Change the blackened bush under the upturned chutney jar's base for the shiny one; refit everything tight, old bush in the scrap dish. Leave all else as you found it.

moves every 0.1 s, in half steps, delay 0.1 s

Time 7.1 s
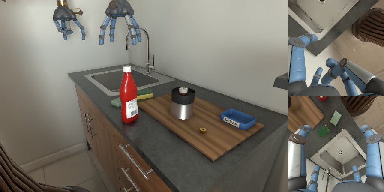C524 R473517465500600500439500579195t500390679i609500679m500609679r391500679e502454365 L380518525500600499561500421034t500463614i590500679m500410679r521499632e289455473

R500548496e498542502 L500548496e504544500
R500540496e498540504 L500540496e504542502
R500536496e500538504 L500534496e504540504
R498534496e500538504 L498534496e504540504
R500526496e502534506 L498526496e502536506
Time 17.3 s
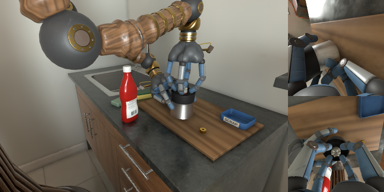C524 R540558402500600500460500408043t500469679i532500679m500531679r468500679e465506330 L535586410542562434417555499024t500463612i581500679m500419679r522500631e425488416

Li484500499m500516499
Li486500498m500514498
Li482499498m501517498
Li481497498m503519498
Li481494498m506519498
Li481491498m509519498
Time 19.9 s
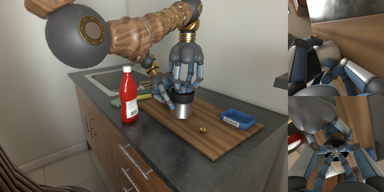C524 R540558403500600500584500446026t500476677i523500677m500522677r477501678e471504325 L535585410542562434417556499013t500463614i571502679m498430679r522500630e425488415

R496496498500400500500
R496496498500400502500e533484478
R496496500500400502500
R498496500500400500500e542478475
R498496500500400500500
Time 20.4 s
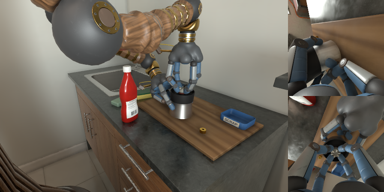C524 R540558403501600500588500548026t500476677i523500677m500522677r477501678e480500317 L535585410542562434417556499013t500463614i571502679m498430679r522500631e425488415

R498496498500400502500
R498496498500400502500i481497490r520497489e548470475
R498496500500400500500
R498496498500400500500
R500496498500400502500e554460477
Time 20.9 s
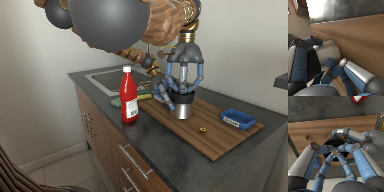C524 R539558403501600500519500598026t500476677i523500677m500521677r477500678e489494311 L535585410542562434417556499013t500463612i572502679m498430679r522500631e425488415

R500496500500400502500
R500496500500400500500
R500496500502400500500e553452483
R500496500502400500500
R500496500500400500500t500514492i481496489m500485492r520496488
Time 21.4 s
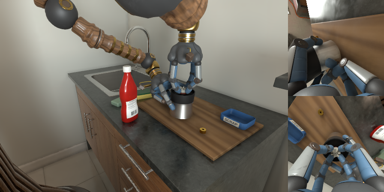C524 R539558402500600500430500571026t500476677i523500677m500521677r477500678e502483305 L535585409542562434417556499014t500463613i572502679m498430679r522500630e425488415

R500494500500400500500
R502494500500400500500
R502494502500400500500
R500494502500404500500
R500494502500426500500
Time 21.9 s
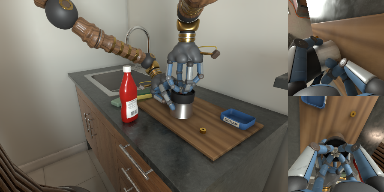C524 R539558402500600500401500483026t500476677i522500677m500521677r476500677e514470303 L535585410542562434417556499014t500463614i571502679m498430679r522500630e425488415

R500494502502452500500
R500494502502476500500
R500494502500494500500
hold
Rm501486493
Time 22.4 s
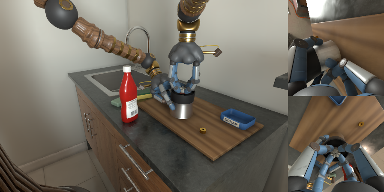C524 R539558402500600500412500453026t500476677i522500677m499521677r476500677e518464302 L535585410542562434417556499013t500463613i571502679m498430679r522500631e425488414

Rt500511494i486497493m501489495r516497492
R500494504t500504498i495499498m500496498r506499498
R500492504500504500500t500499500i501500500m500501500r499500500
Rt500499500i501500500
R500494502500510498500t500498499i502500499m500501499r499500499
R498496502500544498500t500498499i502500499m500501499r498499499e490514503
